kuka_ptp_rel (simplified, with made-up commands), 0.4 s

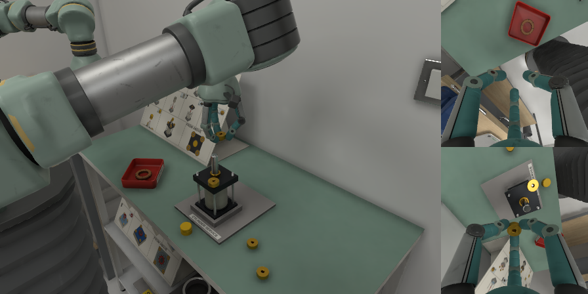R joints 106 20 -109 85 -101 93 89, 545 -86 210, 0 0 -100, -57 82 0, 20, tips 0 -19 146, 15 9 146, -16 9 146. L joints 100 56 -93 122 -119 111 -60, 411 260 218, -1 0 -100, 0 -100 0, 34, tips 0 25 146, 21 -13 147, -22 -13 147. Torso joints 385. Base. Camera 81 -571 566, 60 63 -50, 71 -70 -3

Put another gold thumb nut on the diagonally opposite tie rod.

R: PTP_REL {A1 -2.62, A2 -1.38, A3 -0.33, A4 -0.15, A5 -1.37, A6 -2.20, A7 2.96}
R: GRIP(5.6)
